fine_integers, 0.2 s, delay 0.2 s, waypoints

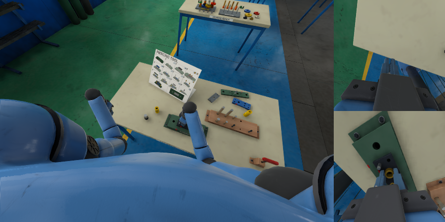R 419 -64 65, 0 0 -100, 89 -46 0, 24. L 395 479 101, 0 0 -100, -2 -100 0, 5. Base. Camera 94 11 831, 46 8 -88, 16 -99 0
41937,-6398,6467,-26792,-16338,11,2449,39474,47914,10091,-31409,253,32,506,0,0,0

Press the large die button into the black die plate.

41985,-6448,5108,-26793,-16337,4,1540,39490,47905,10091,-31408,253,32,753,30,-32,-4
